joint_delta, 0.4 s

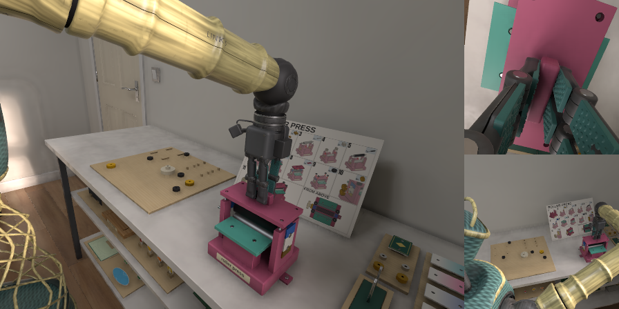R joints 120 47 48 81 -66 -74 -97, 852 -424 184, 0 0 -100, 86 51 0, 16. Torso joints 617. Base. Camera 634 -856 442, 30 89 -35, 95 -29 7

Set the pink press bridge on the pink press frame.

R495500496503498510502484 B500500500
